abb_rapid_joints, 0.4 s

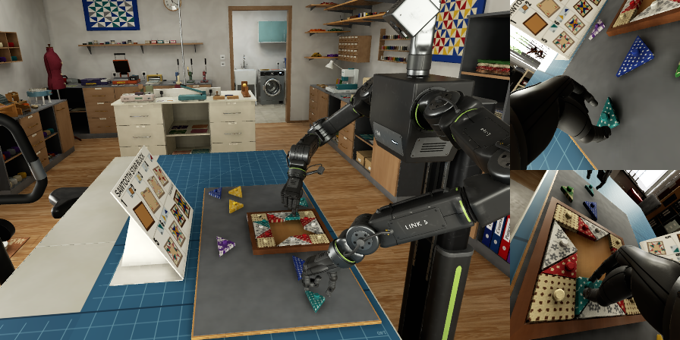R joints 33 46 -64 120 47 -54 4, 392 -69 45, 0 0 -100, 48 88 0, 4, tips 13 27 104, 13 50 105, 6 37 57, -8 35 51, -18 34 45. L joints 48 83 -83 111 68 -23 5, 424 342 46, 0 0 -100, -86 51 0, 24, tips 13 -14 104, 13 -64 105, 5 -37 63, -8 -34 55, -18 -33 50. Torso joints 885. Base. Camera 636 1031 597, -9 -94 -33, -99 10 -2
T_ROB_R: MoveAbsJ [33.2,46.3,-64.2,120.0,47.0,-54.1,3.5], vmax, fine, tool0;
T_ROB_R: g_MoveTo 3.9;
T_ROB_R: Set_thumb [12.8,27.0,104.4];
T_ROB_R: Set_index [13.4,49.6,105.4];
T_ROB_R: Set_middle [5.7,37.3,56.7];
T_ROB_R: Set_ring [-8.1,35.1,50.5];
T_ROB_R: Set_little [-18.4,34.4,45.1];
T_ROB_L: MoveAbsJ [48.1,82.9,-83.1,110.6,67.7,-22.8,4.9], vmax, fine, tool0;
T_ROB_L: g_MoveTo 24.1;
T_ROB_L: Set_thumb [12.7,-14.0,104.3];
T_ROB_L: Set_index [12.9,-64.5,105.4];
T_ROB_L: Set_middle [4.8,-36.9,62.5];
T_ROB_L: Set_ring [-8.2,-33.7,55.3];
T_ROB_L: Set_little [-17.6,-33.0,49.6];
Set_torso [884.6];
Set_base [0.0,0.0,0.0];

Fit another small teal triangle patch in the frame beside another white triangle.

T_ROB_R: MoveAbsJ [32.5,46.7,-64.4,119.4,46.7,-53.0,3.0], vmax, fine, tool0;
T_ROB_R: g_MoveTo 0.0;
T_ROB_R: Set_thumb [13.5,32.8,102.9];
T_ROB_R: Set_index [14.2,43.7,103.6];
T_ROB_R: Set_middle [5.7,37.3,56.9];
T_ROB_R: Set_ring [-8.1,35.2,50.1];
T_ROB_R: Set_little [-17.8,34.6,44.7];
T_ROB_L: g_MoveTo 23.9;
T_ROB_L: Set_thumb [12.6,-14.2,104.3];
T_ROB_L: Set_index [12.1,-64.7,104.7];
T_ROB_L: Set_middle [4.8,-37.0,61.9];
T_ROB_L: Set_ring [-8.2,-33.6,55.2];
T_ROB_L: Set_little [-17.4,-33.1,49.7];
Set_base [0.1,0.0,0.0];
